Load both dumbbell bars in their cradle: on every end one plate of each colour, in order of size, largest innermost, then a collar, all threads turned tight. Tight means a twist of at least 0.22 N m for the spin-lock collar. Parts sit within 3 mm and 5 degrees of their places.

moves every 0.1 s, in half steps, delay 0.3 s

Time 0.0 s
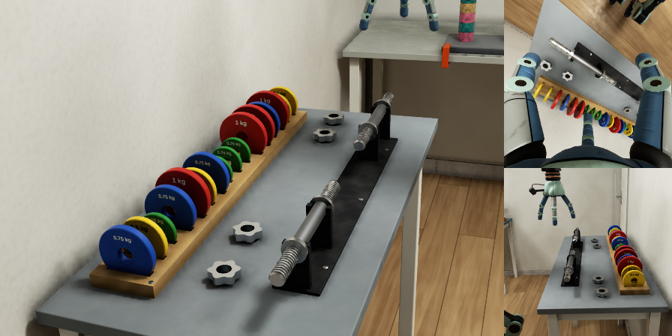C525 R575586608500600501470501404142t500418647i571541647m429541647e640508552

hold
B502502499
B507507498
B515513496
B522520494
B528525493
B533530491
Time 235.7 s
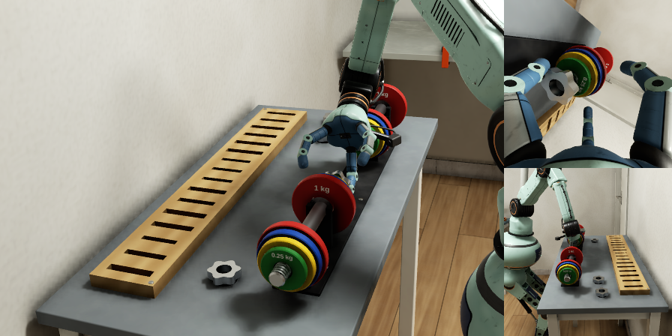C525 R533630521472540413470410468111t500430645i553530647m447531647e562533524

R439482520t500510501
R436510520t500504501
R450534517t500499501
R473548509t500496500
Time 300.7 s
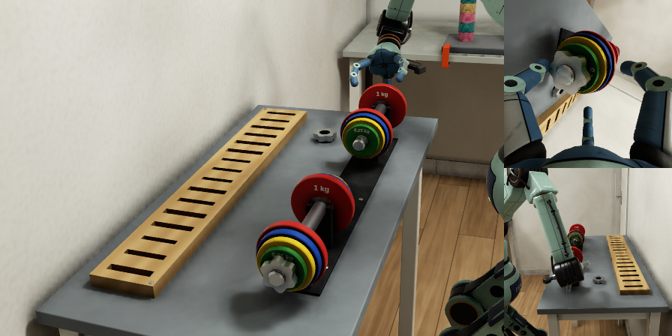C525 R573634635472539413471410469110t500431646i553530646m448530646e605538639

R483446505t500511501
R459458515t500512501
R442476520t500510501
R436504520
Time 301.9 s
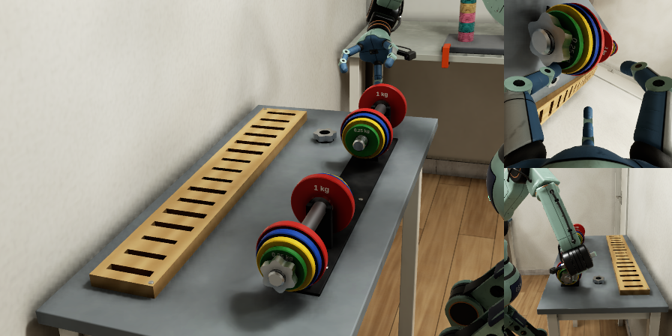C525 R564628638472540413471410468100t500447647i553530646m448530646e601539637

R497512523t500512500i489494500m511493500
R505506531503500497500i495497500m505497500
R518502536507500496500t500504499i496497500m504497500
R529500536511498495500t500499500i498499500m502499500
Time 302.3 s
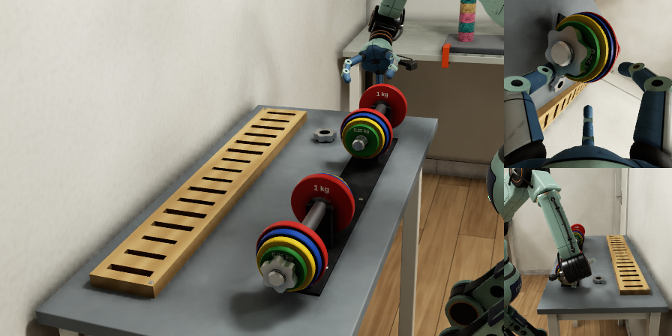C525 R565633639472540413471410468088t500448647i545526646m455526646e601543640

R530502532513498493500t500506499i490494499m510494499
R533510523520496492500t500502500i498499500m502499500
R537516509524496491500t500508499i492495499m508495499
R535520496526496489500t500499501i502501501m497502501
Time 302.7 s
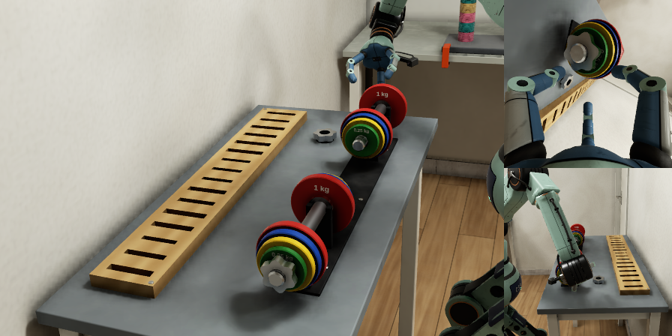C525 R569634646474546415468413462077t500453646i540523646m460523646e604542641

R531520492526494489500
R519514493517496492500
Ri502501500
hold
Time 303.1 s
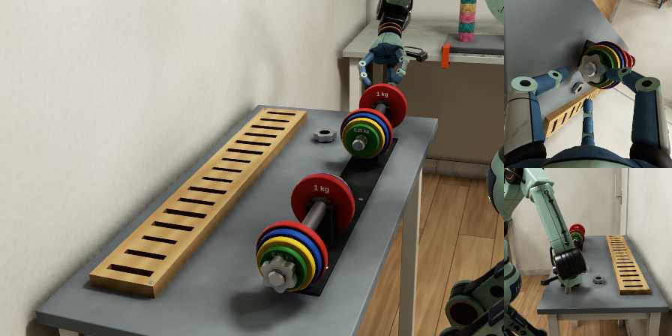C525 R577638648480561424464423447067t500458646i536521646m464521646e606536637

hold
R499510490
R498522477t500506500i495497500m505497500
R496524473t500513500i490494500m511494500
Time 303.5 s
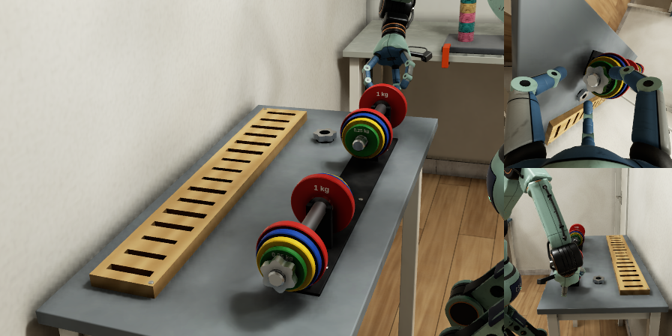C525 R579639648482566427463427443072t500456647i538522647m461522647e606535636

R495520477t500513500i489494500m511494500
R496510487t500504500i493496500
R497502491t500504498i491496497m510495497
R497496494t500513494i477489491m522489491
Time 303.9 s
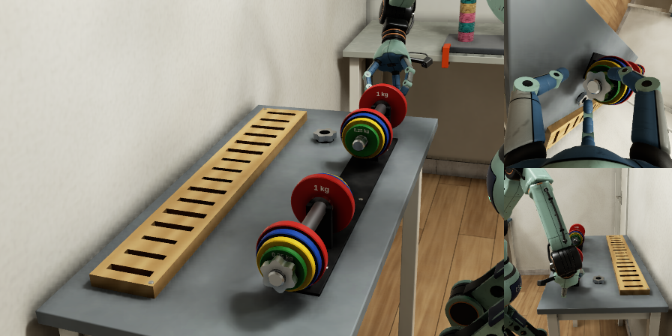C525 R578643644483566427463427443058t500465647i533519647m467519647e605535636

R496496493t500524489i466482482m534483482
R497496494t500521490i463483480m537483480
R497496497t500511495i464486482m535487482
R499496499t500501500i467490485m533491485
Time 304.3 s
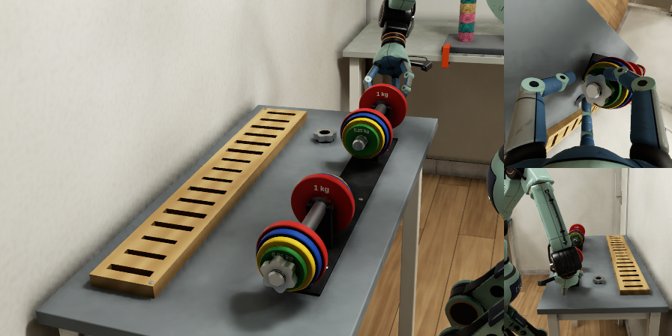C525 R577643642483566427463427443045t500477643i532513646m468513646e604534635

R499496499500500497500t500499501i470493487m530493487
R499496499496500487500t500498501i472495489m528495489
R497498500489500477500t500498501i474497490m526497490
R499498501486500471500i475498492m525497492
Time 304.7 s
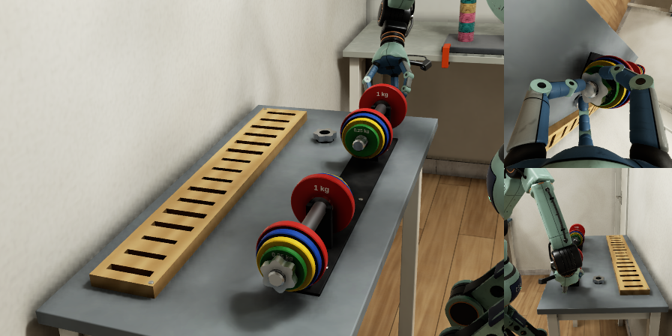C525 R577642641483566427463427443036t500487639i531508645m469508645e604534634

R500500500487498469500i476500492m524498492
R500500500487498469500m523497492
R500500500487500469500i476501492m523496492
R499500499487500469500m523494492
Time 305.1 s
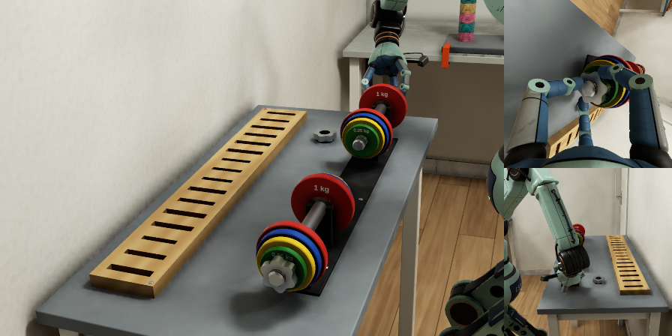C525 R577642641494563422450431448038t500484640i532507645m469509645e600538636

R499502499487498469500i475497491m525493491
R500502497485498467500i474497490m526492490
R500502497485500467500i473498490m526491490
R501502499485500467500m525491491
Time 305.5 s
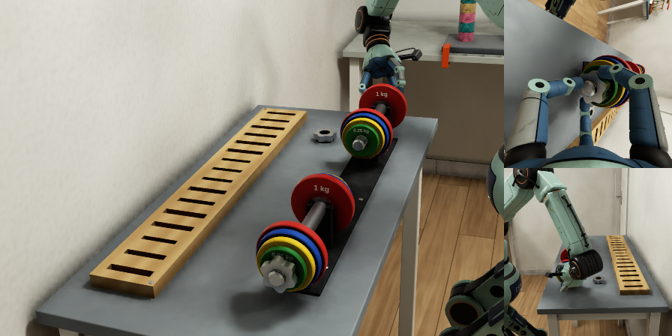C525 R577642641507555417435439454038t500484640i532506645m469511645e596545638

R501502499485498467500i472501490
R503504497485498467500t500502499i473500491m524488491
R504504496487498469500m523487491
R506504494489498480500m522486491
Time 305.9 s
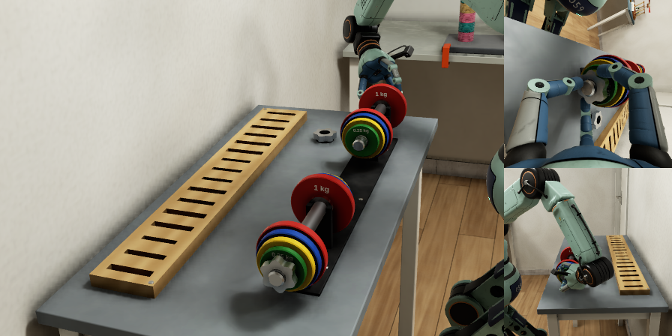C525 R577642641518544412422451460038t500483640i532505644m470513644e592553641

R507504493495498491500t500500501i474498491m524488491
hold
Rt500499500i474499491m523488491
Ri475499491m523488492
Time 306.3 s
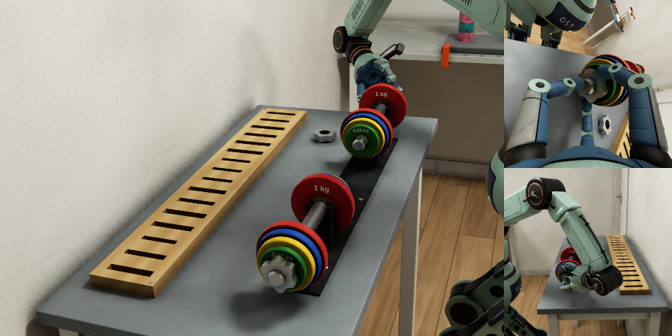C525 R576641641525534409415462463037t500485640i531505644m470515644e590559643

Rt500499500m522488492
Ri474499491m523488492
Rt500502499i473498489m525487490
Ri472497489m526486490
hold
Rt500501500
hold
Ri472498489m525487490
Rt500499500i473498490m525487491
hold
Rm524487491
Rt500501500m525487491
hold
Ri472497489m526486490
hold
Ri473498490m525487491
Rt500499500
Rm524487491
Ri474498490
hold
Rt500501499i472498489m526487490
Rt500502500i472497489m526486490
Rt500502500i473495489
R507504496499498501500t500498501i475497491m523488492
R510506496500498503500t500486505i488504498m510496499
R511506497501498504500t500474506i502512501m495504502
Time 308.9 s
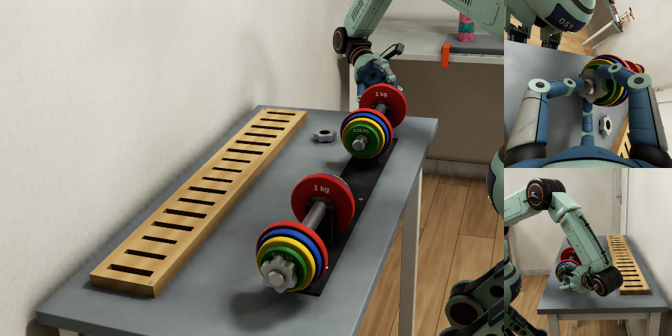C525 R576641641525535409415462463037t500485640i531504644m471516644e590559643

R511506497501498504500t500475505i508515502m491506503
R509506497500498506500i509514501m491504502
R506504500501500507500i506511501
R504504502503500506500i501505500
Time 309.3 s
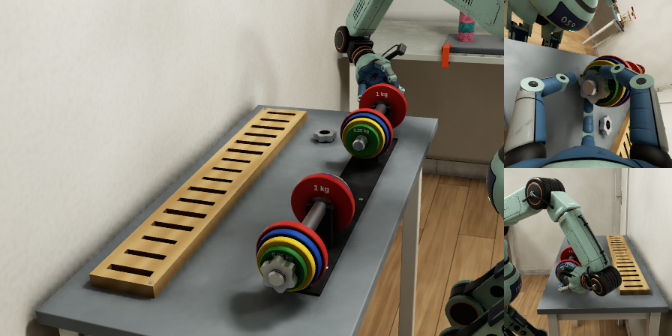C525 R578642641524536410417460462060t500462646i534514646m466520646e591558643

R503502503504500507500i499501500m497502500
R500496511504500510500t500499500m500501500
R497490523505500514500t500501500m501500500
R489482529511500512500t500502500i497498500m504498500
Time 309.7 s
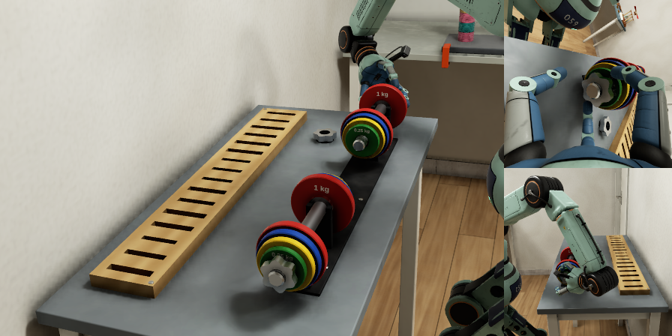C525 R579643642522539411419457461074t500456646i539524647m460522647e592556643

R481476532517498506500t500507499i492495498m509495498
R468474522524498491500t500503500i497498500m504498499
R455474508529498472500t500498500i501500500m499501500
R446476496536498463500t500496501
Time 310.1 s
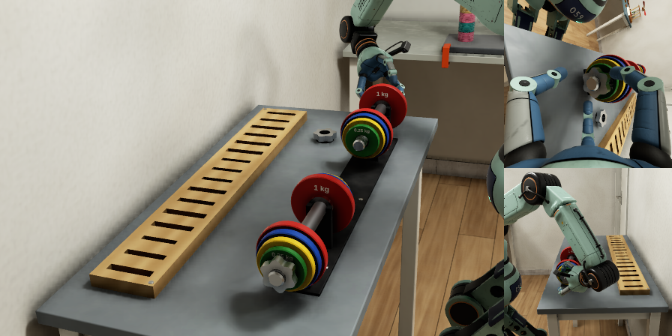C525 R576640648520548414422454457067t500459646i536521646m464521646e593553642

R442484486539500463500
R444490479540502464500
R447494473539504465500
R448500469542506468500
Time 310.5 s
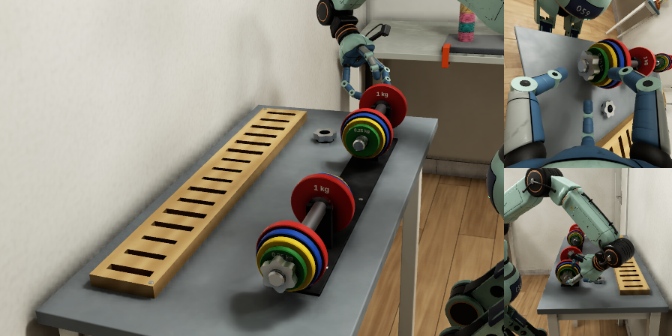C525 R566635648533562429416486448069t500457647i536521646m463521646e587548633

R450504468543506470500
R453506465543506473500
R454510461546506475500
R456514459549506478500
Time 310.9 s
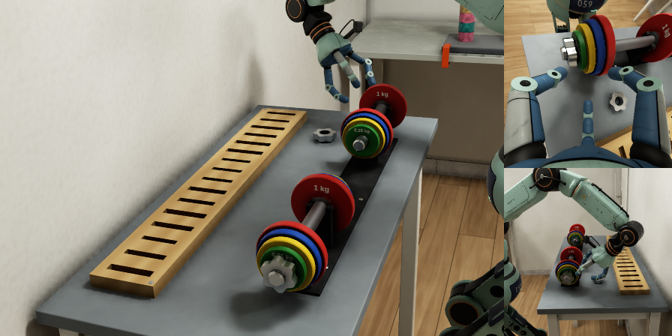C525 R555635642548571449415523453069t500457647i537521646m463522646e579545623

R457516458550508480500
R458518460548508481500
R463520461547508485500
R470524465544508488500
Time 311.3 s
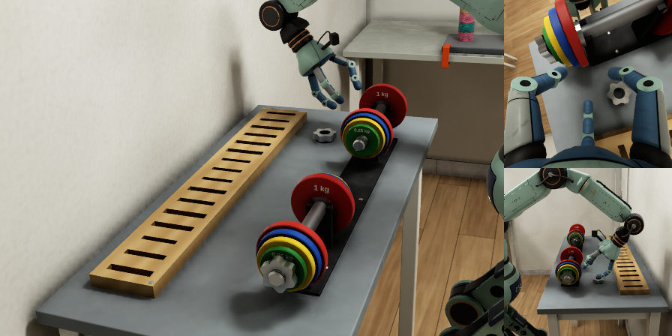C525 R545638634558577473419551471069t500457647i537521646m463522646e571544612

R475528471543508490500
R483522480531504495500
R492510491514502497500
hold
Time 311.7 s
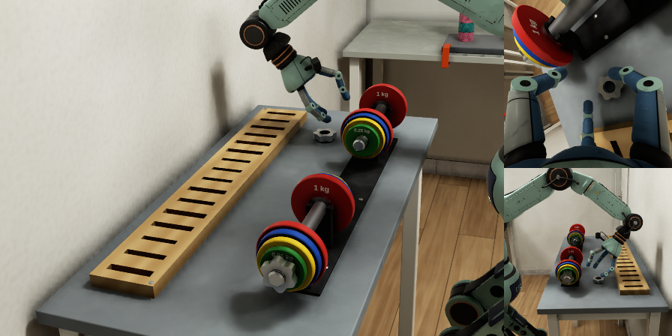C525 R538643627565576496424565496069t500457647i537521646m463522646e565547602

hold
R500502500
R503516500
R504532502500502500500
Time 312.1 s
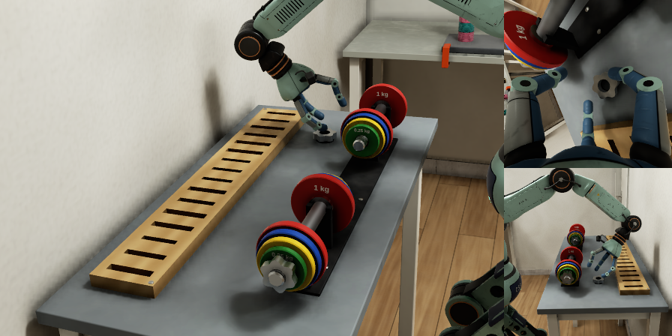C525 R537644626566575500425566501069t500457647i537521646m463522646e564548601

R501538501
R499536501t500506500i495497501m505497500
R500524500t500512500i490494501m510494500
R500512500t500512500i490494500m510494500
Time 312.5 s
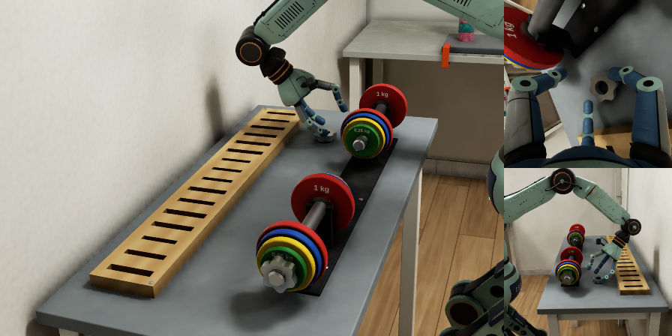C525 R538650626566575499425566501069t500457647i537521646m463522646e562551602

Rt500502499i496498499m503498499
Rt500507497i485493495m515493495
Rt500516493i472487488m527487488
Rt500524489i464482480m536482481
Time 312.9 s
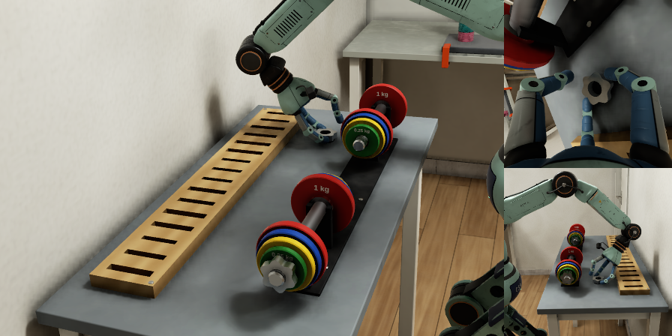C525 R537653626566575499425566501054t500468647i533516647m467517647e561553602

Rt500517492i464485481
Rt500505498i467491485m533490485
Rt500494504i472497490m528496490
Rt500489506i477501493m523500493
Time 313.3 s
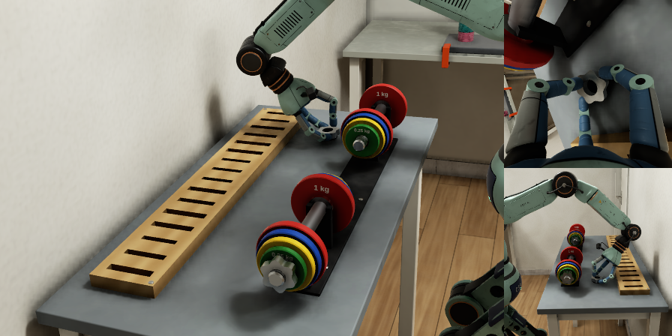C525 R538654626566575499425566501033t500490637i531505644m468506644e561553602

Rt500489505i481503495m519502495
Rt500492503i483503496m517503496
Rt500495501i484502496
Rt500502499i479497493m522497493
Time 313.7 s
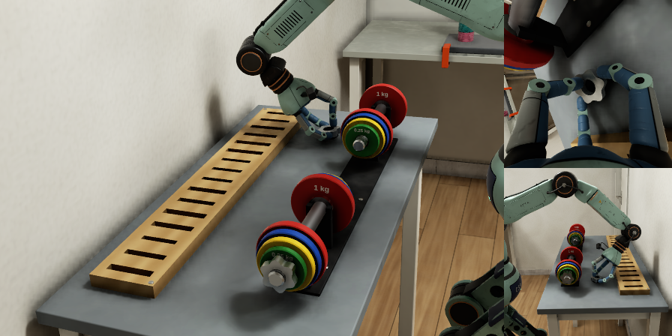C525 R538654626566575499425566501040t500480642i531507644m468508645e561553602

Rt500507497i474494490m526493490
Rt500510495i470491487m530490487
Rt500506497i470492487m530491487
R501490499501502501500t500501500i473494489m528494489
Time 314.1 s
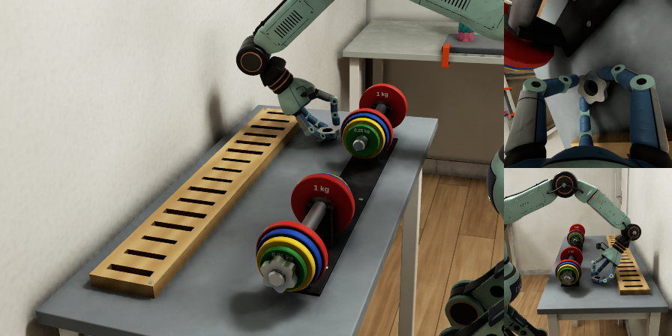C525 R538653626566575499425566501042t500480642i532509645m468510645e561553602

R499468496506504500500t500496502i475497491m525496491
R497452489514508497500t500495502i477498492m523497492
R496450476527514496500t500495502i479499493m522498493
R494452465535518496500
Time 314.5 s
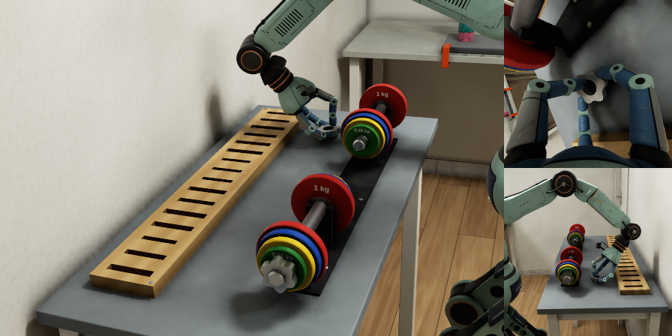C525 R538651626566576500425565503038t500484640i531507644m468508645e562551601

R492458457537518495500t500499500i478498493
R493462452538518497500t500502499i476497492m523497492
R493468449537518498500m524496492
R493470446537518501500t500503499i474496491m525496491
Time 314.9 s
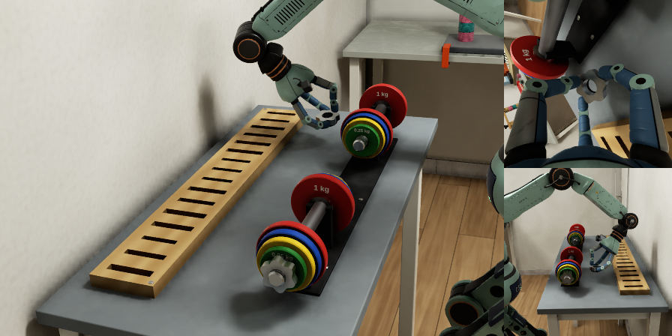C525 R536640619568573509428563528041t500479642i532508645m468508645e563545594

R493472443538518502500t500501500i475496491
R494474442540518501500m524496491
R494476439541518502500i476497492m524497492
R494476436541518505500t500499500m523497492
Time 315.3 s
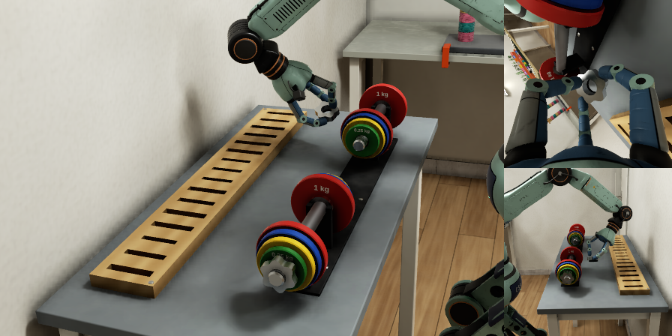C525 R535634608569569521433551554039t500482640i532508644m468508645e563542585

R496478438541518505500i477497492
R496482438539518506500t500499501i477498493
R497484436539516506500
R498486438539514509500
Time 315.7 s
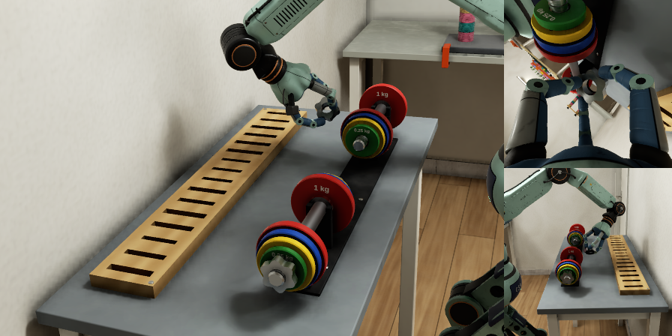C525 R534628595570564532440529575040t500481641i532508645m468508645e563541576

R501490438539514509500m522497493
R503494439538512511500t500499500i477498493m522498493
R506496439538512511500i478498493m521498493
R508500439538512511500
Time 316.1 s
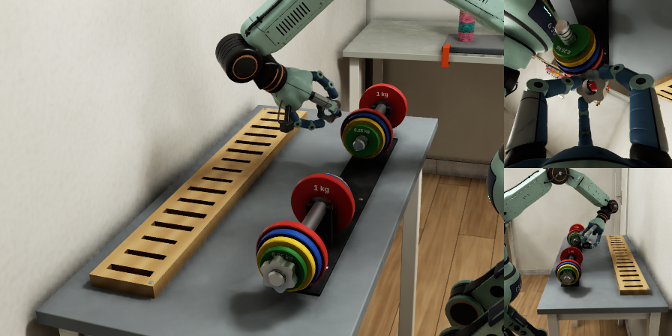C525 R534625581570558542448501586040t500481642i532508645m468508645e562542567

R513506441537512512500m522498493
R517514442538510514500t500501500i477498493
R522520448539510515500m522497493
R528526457536508515500
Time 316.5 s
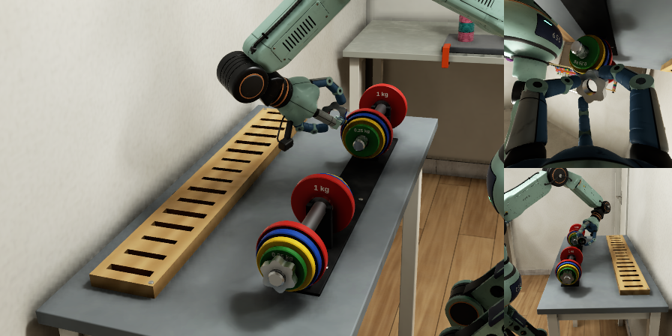C525 R535625568569551551457472586041t500480642i532508645m468508645e561545557

R529530469531506515500
R523526484524506513500t500499500i478498493m522498493
R511512492m521498493
R503502497503500500500
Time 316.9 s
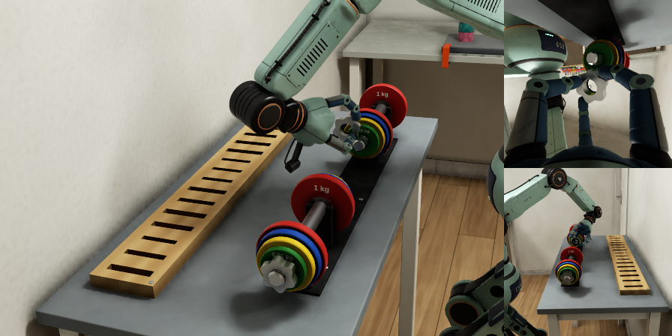C525 R541631559567544560467445577040t500481642i532508645m468508645e561549549

Rm522498493
R499500501500500500500t500501500i477498493
hold
Rm522497493
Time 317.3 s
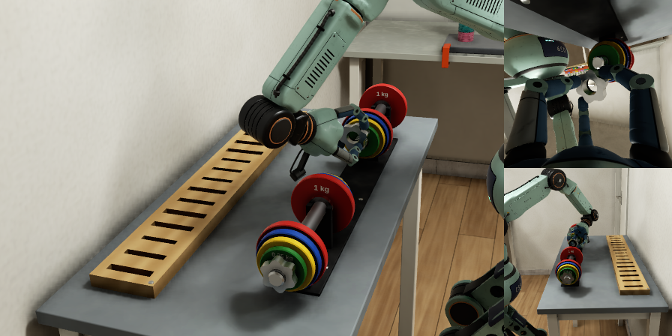C525 R543632558567542562469440574041t500480642i532508645m468508645e561550548

hold
R501502501t500499500i478498493m522498493
R504520507m521498493
R505536511501500499500m521498494
R507542516m521498493
R507536519t500501500i477498493m522498493
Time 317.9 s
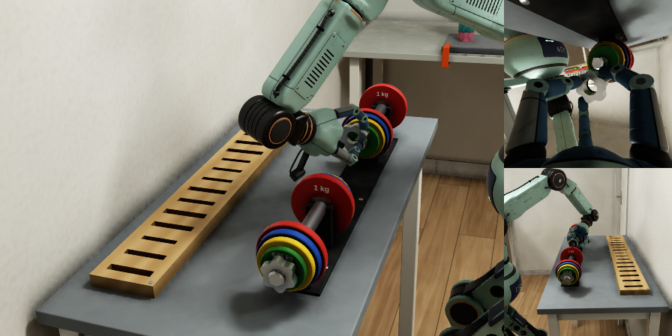C525 R543633559567542562470440574041t500480642i532508645m468508645e561550548

R507522519
R507506516
R507500513
R505498511t500499500
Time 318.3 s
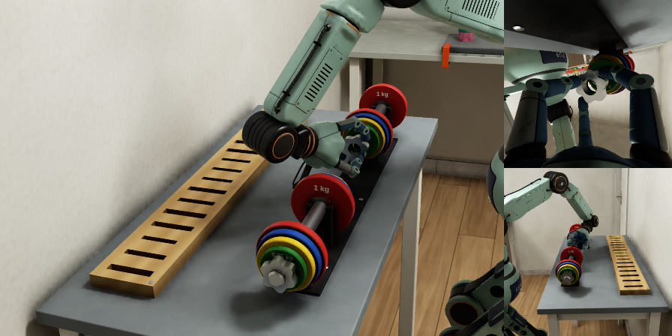C525 R544641562567541562469440574041t500480642i532508645m468508645e558554549

R504498513i478498493m521498493
R504500513503500503500
R504500507507500516500
R504500504511500529500t500501500i478499494m522499494
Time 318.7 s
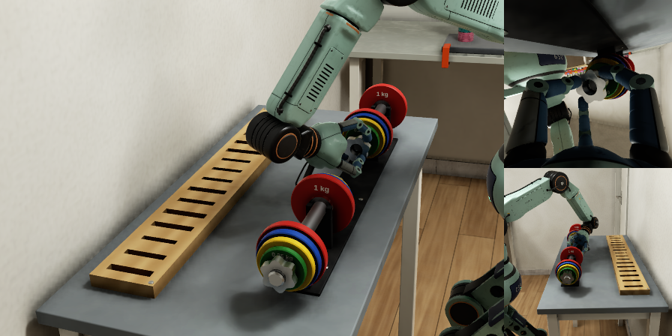C525 R545642565567541562469440574041t500480642i532507645m468508645e559552550

R506498506513500534500t500501499i477499493m523499493
R504500504515500536500t500501499m523498493
R504500504515500536500
R504500504513500534500
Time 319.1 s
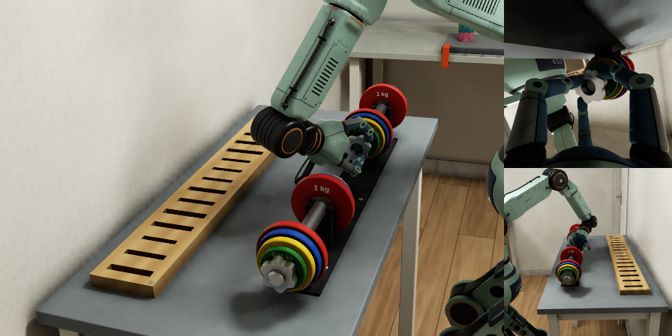C525 R545642566561547564479432570040t500480642i532506644m468506644e562547550

R504502504513500534500i476499493m524499493
R503502503513498531500t500501500m524499493
R499502496508500520500
R496502490
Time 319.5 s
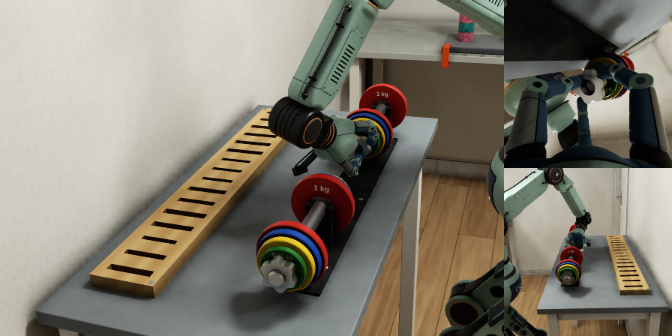C525 R545641566548554569498422562039t500481641i531505644m468506644e566541549

R496502490
Rt500499500
Ri477497492m523496492
hold
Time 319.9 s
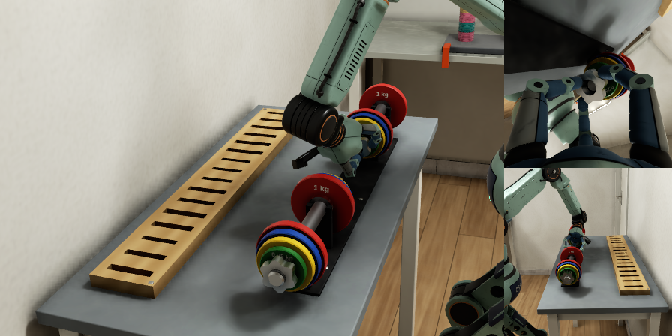C525 R545642565541556572507419558039t500482641i531507645m468509645e567540548

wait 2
R497500497t500497501i480496493m520495493
R499500499t500484505i494504499m506503499
R499500499t500467506i513515502m487514502
Rt500464504i522519502m479519502
Ri522520501m479519501
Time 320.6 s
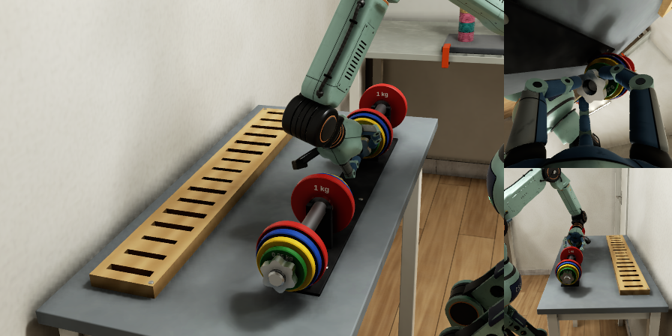C525 R545642565541556572507419559042t500479642i532508645m468509645e567540548

Ri512511499m489510499
Ri503504499
R500498500
R499486496503498500500
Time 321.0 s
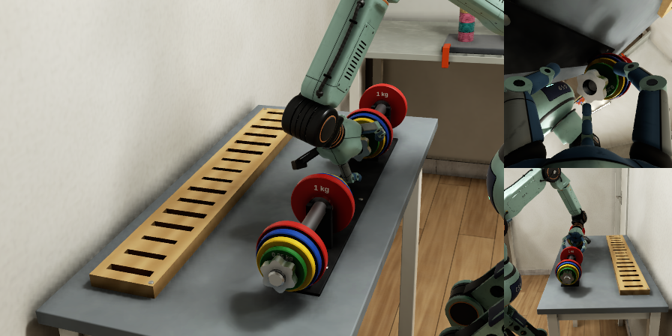C525 R545642565541556572507419559102t500441647i552529647m449529647e567540548

R497472491506498497500
R496464490507498499500
R495462491507498499500
R494458497507498499500
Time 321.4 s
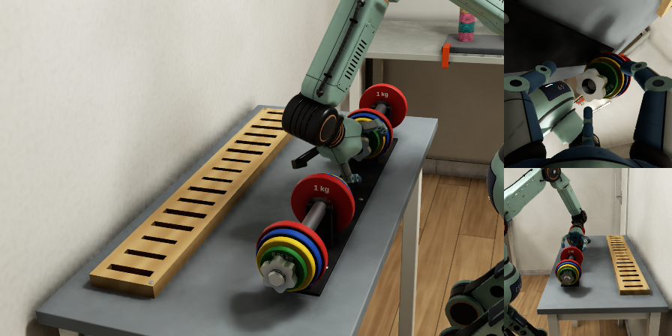C525 R545640564541555573506419558105t500440647i553530646m447531646e568539547

R494456503507500496500
R493456510507500496500
R493456513509498497500
R494454514509498497500
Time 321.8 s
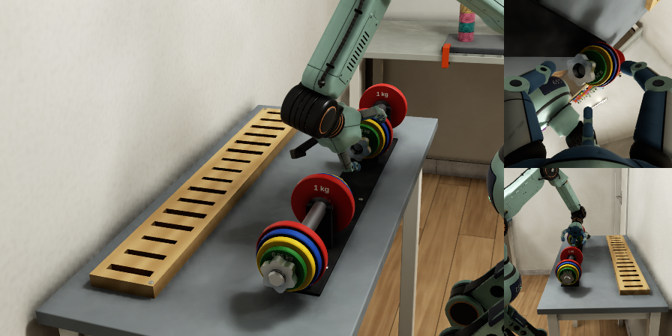C525 R544631563540551576505416554105t500440647i553530646m447531646e570536547

R494456514509498497500
R498464521509498497500
R504474527507498499500
R508488531507498499500
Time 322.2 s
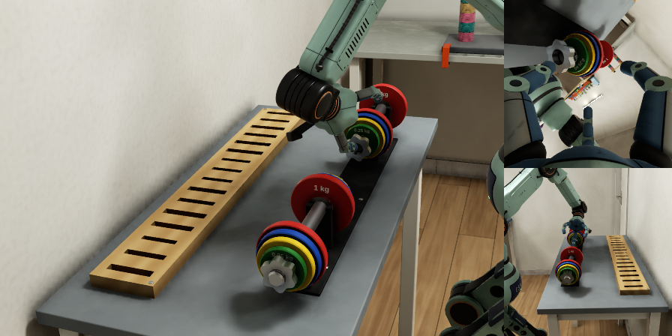C525 R542621566541545579502413549105t500440647i553530646m447531646e572533549

R511498531
R507502519
R503500506501500499500
hold
